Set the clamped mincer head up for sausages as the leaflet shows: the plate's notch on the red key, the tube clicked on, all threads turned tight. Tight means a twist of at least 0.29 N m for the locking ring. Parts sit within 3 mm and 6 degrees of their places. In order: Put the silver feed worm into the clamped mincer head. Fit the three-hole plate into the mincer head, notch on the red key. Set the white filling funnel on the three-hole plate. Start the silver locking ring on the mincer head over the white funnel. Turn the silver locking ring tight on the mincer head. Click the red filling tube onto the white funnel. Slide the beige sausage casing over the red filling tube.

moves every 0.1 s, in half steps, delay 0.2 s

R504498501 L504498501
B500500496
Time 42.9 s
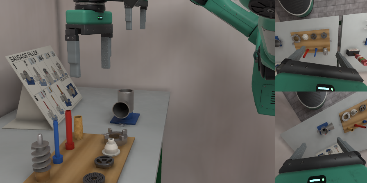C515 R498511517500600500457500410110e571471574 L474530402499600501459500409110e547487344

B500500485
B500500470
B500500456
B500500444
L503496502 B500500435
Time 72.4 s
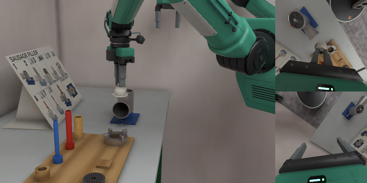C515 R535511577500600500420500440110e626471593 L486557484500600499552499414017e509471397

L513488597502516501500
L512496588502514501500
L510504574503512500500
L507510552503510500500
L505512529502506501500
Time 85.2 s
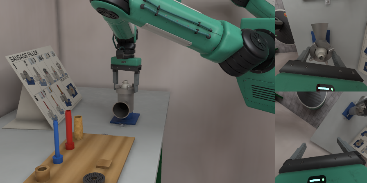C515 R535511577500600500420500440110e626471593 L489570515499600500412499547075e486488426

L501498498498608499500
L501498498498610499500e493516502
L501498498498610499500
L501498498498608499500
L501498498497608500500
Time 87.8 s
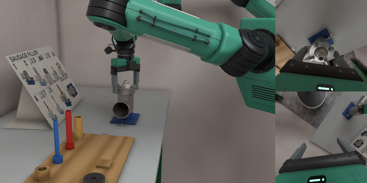C515 R535511577500600500420500440110e626471593 L489570515500600500573500568094e484495424

L503496500500396503500e501492508
L503496500502396501500
L503498500500396500500
L503498500500396500500
L503498500499396502500
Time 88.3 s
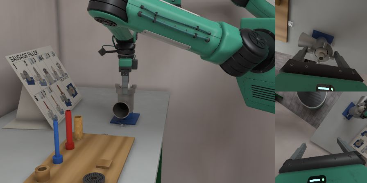C515 R535511577500600500420500440110e626471593 L489570515500600500492500600094e485492424

L503498500499396502500e503488510
L503498500500396500500
L503498500500396500500
L503496500499396502500
L503496500499396502500
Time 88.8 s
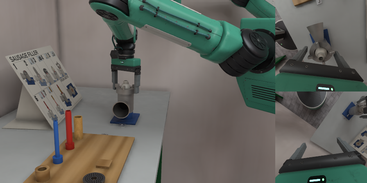C515 R535511577500600500420500440110e626471593 L489571515500600500412500548094e486488426

L503498500502396501500e505486507
L504498498502396501500
L502498497500396500500
L503498500500396500500
L503498500499396502500
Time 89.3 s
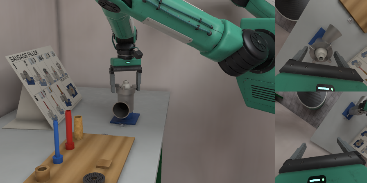C515 R535511577500600500420500440110e626471593 L489570515500600500411500454094e488483427

L503496500499396502500e506480515
L503496500500396500500
L503498500502396501500
L503498500500396503500
L504498498500396500500
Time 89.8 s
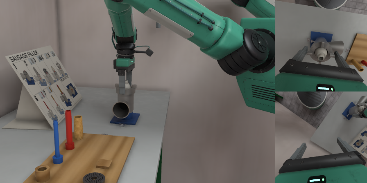C515 R535511577500600500420500440110e626471593 L489570515500600500489500401094e490477430

L503496500500406500500
L503496500500444500500
hold
L503498500500498500500
hold
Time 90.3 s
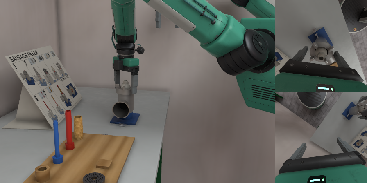C515 R535511577500600500420500440110e626471593 L489570515500600500566500425094e494469434

L503498500500500500460
L503498500500500500460
L504498498500500500460
L503498500500502503460
L503498500502510501490
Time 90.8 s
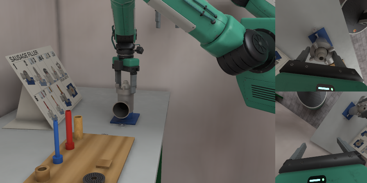C515 R535511577500600500420500440110e626471593 L489570515500600500567500426075e494469434

L503498500500548500490
L503498500500586500490
L503498500500602500500
L503498500500604500500
L503498500501604498500
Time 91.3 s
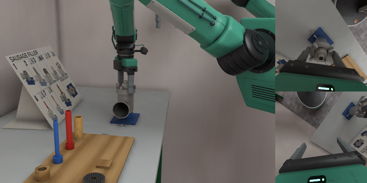C515 R535511577500600500420500440110e626471593 L489570515500600500538500407075e492472432

L503498500501604498500
L504498498501604498500
L504498498501604498500
L504498498500604497500
L502498497500604497500
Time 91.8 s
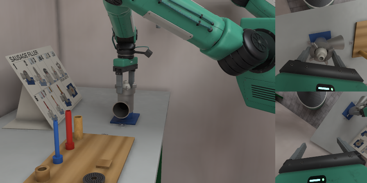C515 R535511577500600500420500440110e626471593 L489571515499600500444499417075e489480429

L502498497500604497500
L502498497500604497500
L501498498500604497500
L501498498500604497500e491524498
L501498498500604497500
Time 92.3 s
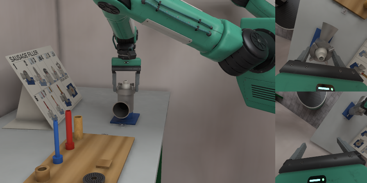C515 R535511577500600500420500440110e626471593 L489571515499600500400499501075e487485427

L501498498498604499500
L501498498497604498500
L501498498497604498500
L501498498497602498500e493516502
L500498497497602498500
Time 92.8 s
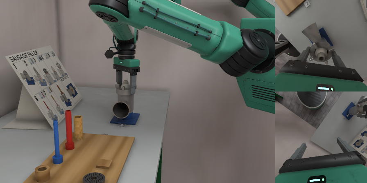C515 R535511577500600500420500440110e626471593 L489571515499600501445499584075e485490425

L500498497496604499500
L501498498497604500500
L500498500497604500500
L500498500499594502500
L500498500499556502500e497504508
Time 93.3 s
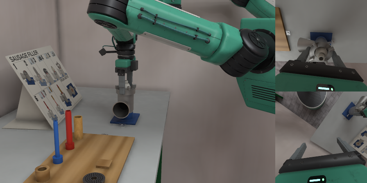C515 R535511577500600500420500440110e626471593 L489571515500600501538499592075e484494424

L500498500499520502500
hold
hold
L503498500500500500500
hold
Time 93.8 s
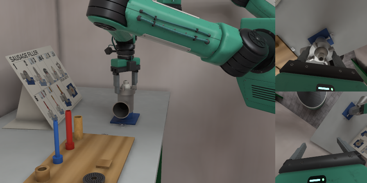C515 R535511577500600500420500440110e626471593 L489571515501600501575499566075e484495424

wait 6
L503498500500500500519
hold
hold
hold
hold
L501498498499468502500
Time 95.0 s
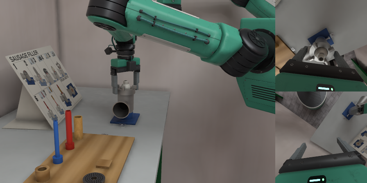C515 R535511577500600500420500440110e626471593 L489571515501600501575499566094e484495424

L501498498498424503500
L502498501500400503500
L503498500500396503500e501494506
L503496500500396500500
L503498500500396500500
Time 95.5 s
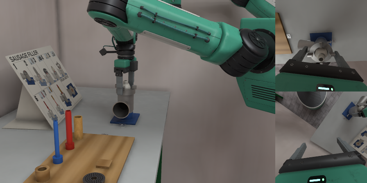C515 R535511577500600500420500440110e626471593 L489571515500600500528500596094e484493425

L503498500499396502500
L503498500499396502500
L503496500500396500500
L503496500500396500500e502490504
L501498498502396501500
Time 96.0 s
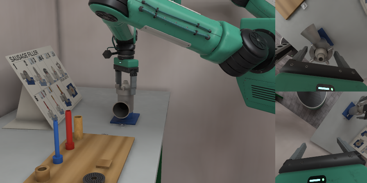C515 R535511577500600500420500440110e626471593 L489571515500600500436500577094e485489426

L503498500499396502500
L504498498499396502500
L503496500500396500500
L503496500500396500500
L503498500499396502500
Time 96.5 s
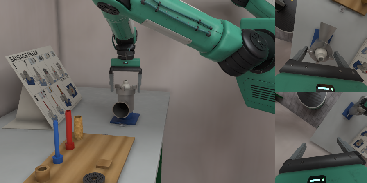C515 R535511577500600500420500440110e626471593 L489571515500600500401500489094e487485427

L504498498500396503500e506484512
L504498498502396501500
L503498500502396501500
L503496500500396500500
L503496500500396500500
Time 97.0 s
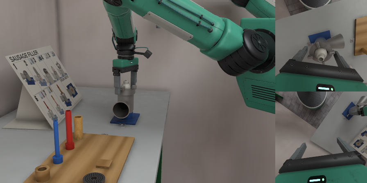C515 R535511577500600500420500440110e626471593 L489571515500600500463500407094e490478430

L503498500500396500500
L503498500500396500500
L501498498499398502500
L503496500499428502500
L503498500502470501500
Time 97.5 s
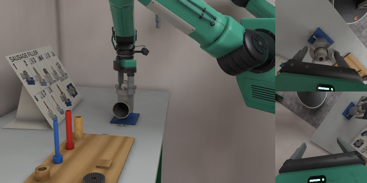C515 R535511577500600500420500440110e626471593 L489571515500600500548500412094e493472433

hold
L502498497500500500500
L503496500500500500460
L504496501500500500460
L504498501500502500460
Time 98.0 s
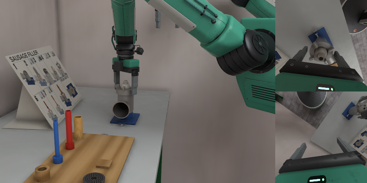C515 R535511577500600500420500440110e626471593 L489571515500600500567500426094e494469434

L503498500500502500490
L503498500500502500490
L503498500500530500490
L503498500500572500500
L503498500500598500500
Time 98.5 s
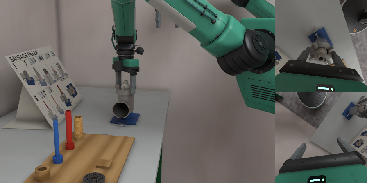C515 R535511577500600500420500440110e626471593 L489571515500600500564500423075e494469434

L503500500500604500500
L504500498500604500500
L504500498500604500500
L504500498498604499500
L504500498498604499500
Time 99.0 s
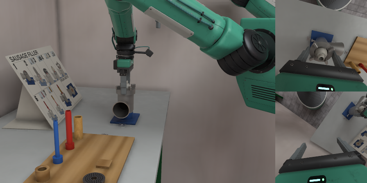C515 R535511577500600500420500440110e626471593 L489571515499600500478500402075e490476430

L504500498498604499500
L504500498498604499500
L502500497498604499500
L502500497498604499500
L502500497498604499500
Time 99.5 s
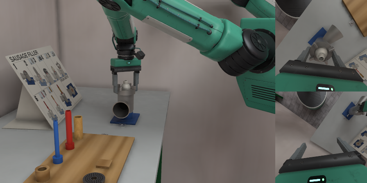C515 R535511577500600500420500440110e626471593 L489571515499600500407499464075e488483428

L502500497498604499500e490524500
L502500497498604499500
L501500496498604499500
L501500496498604499500
L500500497497604498500
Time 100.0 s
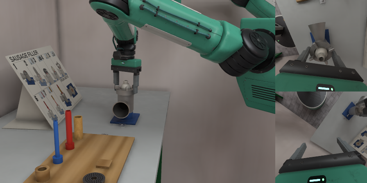C515 R535511577500600500420500440110e626471593 L489571515499600501418499558075e486488426

L500500497497604498500
L500500497498604499500e495512506
L500500497497604500500
L500500497497604500500e493514505
L498500499497604500500
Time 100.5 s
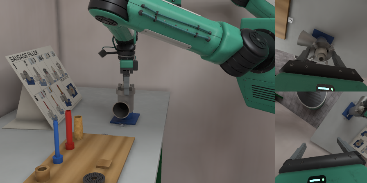C515 R535511577500600500420500440110e626471593 L489571515500600501503499600075e485492425

L498500499497602500500
L500500500497572500500
L500500500499530502500
hold
L500498500499500502500
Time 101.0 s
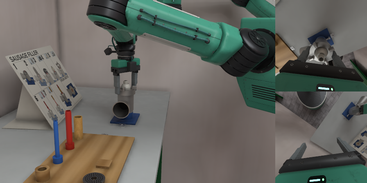C515 R535511577500600500420500440110e626471593 L489571515501600500574499567075e484494424

hold
L503498500500500500500
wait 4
L503498500500500500519
hold
hold
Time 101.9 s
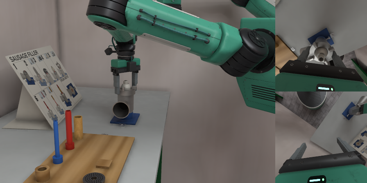C515 R535511577500600500420500440110e626471593 L489571515501600500575499566077e484494424

hold
L503498500499476502500
L500498500499434502500
L500498500499406502500
L503498500499396502500e501490508
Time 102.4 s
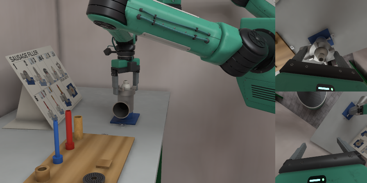C515 R535511577500600500420500440110e626471593 L489572515500600500565500576094e484494424

L503498500500396503500
L503498500500396503500
L503498500500396500500
L503496500500396500500
L503496500499396502500e502490507
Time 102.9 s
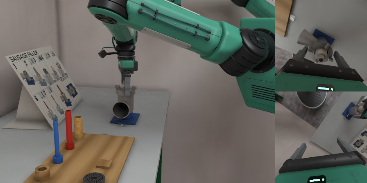C515 R535511577500600500420500440110e626471593 L489572515500600500474500597094e485491425

L504498498499396502500
L503498500500396500500
L503498500500396500500
L503498500499396502500
L503498500499396502500
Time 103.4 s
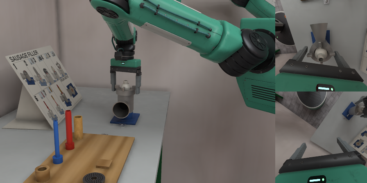C515 R535511577500600500420500440110e626471593 L489572515500600500405500532094e486487427

L503496500500396503500
L503498500502396501500e504486508
L504498498500396500500
L502498497500396500500
L503496500499396502500
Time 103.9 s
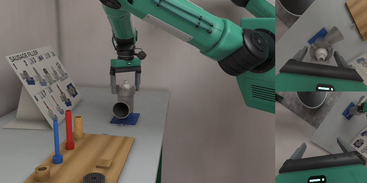C515 R535511577500600500420500440110e626471593 L489572515500600500421500439094e488481429

L503496500499396502500
L503498500502396501500
L503498500502396501500
L503498500500396500500
L501498498499396502500
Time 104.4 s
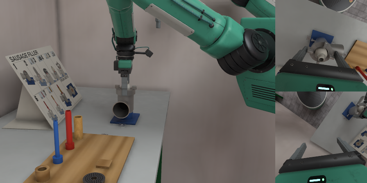C515 R535511577500600500420500440110e626471593 L489572515500600500506500400094e491475432

L503496500499420502500
L503496500500462500500
hold
hold
hold
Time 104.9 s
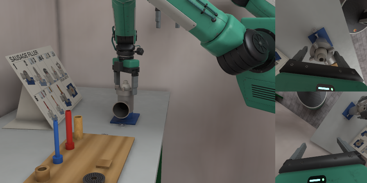C515 R535511577500600500420500440110e626471593 L489572515500600500567500425094e495468436

L504498501502500501460
L506498499502500501460
L504498498499500502460
L503496500499500502490
L503496500500524500490
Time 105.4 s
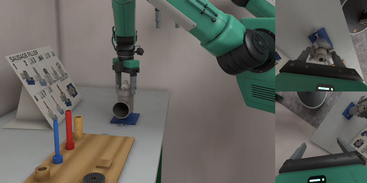C515 R535511577500600500420500440110e626471593 L489572515500600500566500425075e495468435

L503498500500568500490
L503498500500600500500
L503498500498610499500
L503498500498610499500
L503498500500610497500
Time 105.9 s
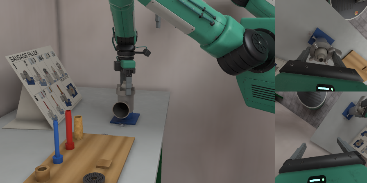C515 R535511577500600500420500440110e626471593 L489572515499600500518500402075e492472433

L504498498498610499500
L504498498498608499500
L502498497498610499500
L502498497498610499500
L502498497498610499500
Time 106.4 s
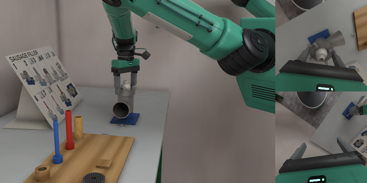C515 R535511577500600500420500440110e626471593 L489572515500600500425500434075e489480429

L501498498498610499500
L501498498498610499500e490524497
L501498498498610499500
L501498498500610497500
L501498498500610497500
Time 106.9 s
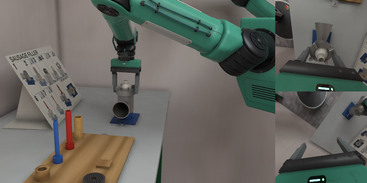C515 R535511577500600500420500440110e626471593 L489572515499600500405499531075e486486427

L501498498498610499500
L501498498498610499500
L501498498498608499500e495514503
L501498498498608499500
L501498498498604499500
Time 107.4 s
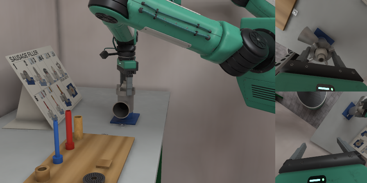C515 R535511577500600500420500440110e626471593 L489572515499600501479499598075e485490425

L501498498497592500500e495510506
L501498498497574500500
L500498500497558500500
L500498500497544500500
L500498500499532502500
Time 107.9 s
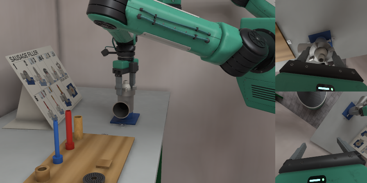C515 R535511577500600500420500440110e626471593 L489572515500600501559499581075e484494424

L500498500499522502500
L500498500499516502500
L500498500499512502500
L500498500499510502500
L500498500499508502500
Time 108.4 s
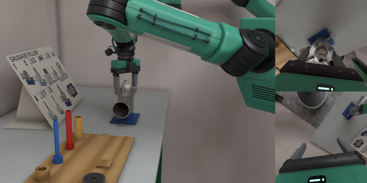C515 R535511577500600500420500440110e626471593 L489572515500600501576499565075e484494424

hold
hold
L503498500500500500500
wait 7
L503498500500500500511
hold
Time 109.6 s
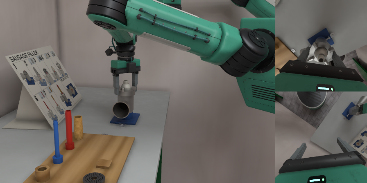C515 R535511577500600500420500440110e626471593 L489572515501600500577499564075e484494424

hold
hold
L503494500
L503486500499504502500
L501474498500506503500
L501456498
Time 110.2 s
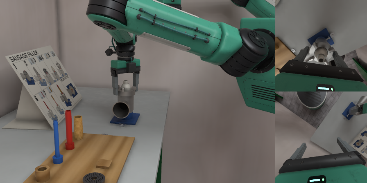C515 R535511577500600500420500440110e626471593 L489572515501600500577499564086e484494424

L500444497500500500500
L496448486500494500500
L487460472500488500500
L474470446500480500500
L462474426500470500500
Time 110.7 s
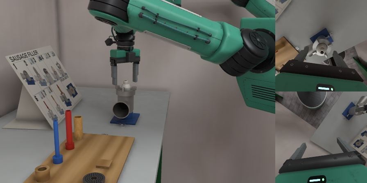C515 R535511577500600500420500440110e626471593 L488561514500600500578500563086e486492421

L454480413500460500500
L452486406497454500500
L450492405497452500500
L449494403499450502500
L449498403499450502500
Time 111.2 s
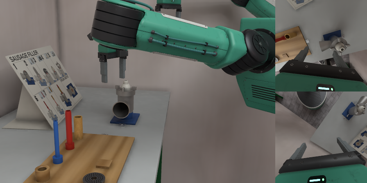C515 R535511577500600500420500440110e626471593 L477555494500600501555499583086e490507401

L449500403497450500500e526600464
L449502403497450500500e528584471
L449504403497450500500e531564471
L449508403499450502500e533534468
L450512405496452502500e534514463
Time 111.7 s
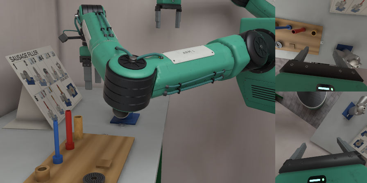C515 R535511577500600500420500440110e626471593 L463555468500600501512499599086e497536388

L458518418496458502500e528512471
L467520438499466502500e521512481
L480520461499476502500e516508487
L491516480499486502500e509502492
Le504496495
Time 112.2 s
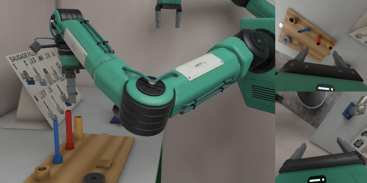C515 R535511577500600500420500440110e626471593 L451560445500600501472499596086e506544381

hold
L503496500
hold
hold
L503498500500500500460
L503506500500500500460
